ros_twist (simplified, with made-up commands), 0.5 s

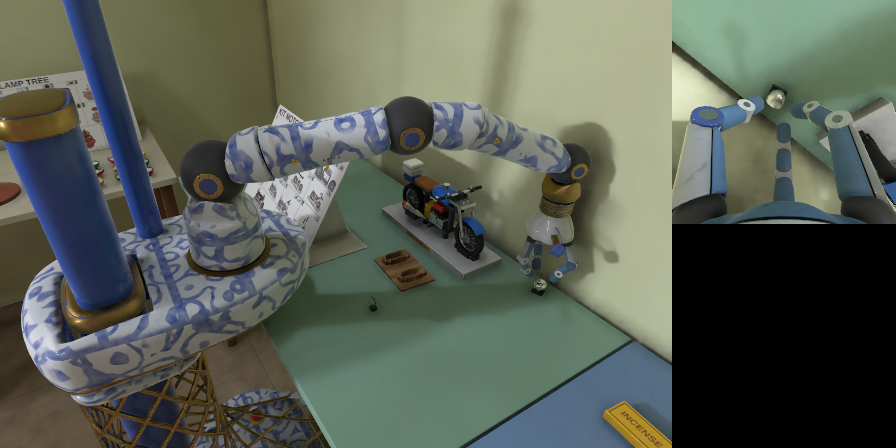R 646 -262 55, 0 1 -100, -30 95 1, 30, tips 0 -34 147, 15 9 147, -15 9 147. Base. Camera -89 -719 674, 40 74 -54, 87 -49 -3

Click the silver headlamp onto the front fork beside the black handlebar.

twist: {linear: {x: -0.004, y: 0.000, z: -0.031}, angular: {x: -0.02, y: -0.02, z: -0.02}}
gripper: {position: 0.030}
thumb: {thumb_x: 0.000, thumb_y: 0.000, thumb_z: 0.000}
index: {index_x: 0.000, index_y: 0.000, index_z: 0.000}
middle: {middle_x: 0.000, middle_y: 0.000, middle_z: 0.000}
cmd_vel: {linear: {x: 0.000, y: 0.000}, angular: {z: 0.000}}
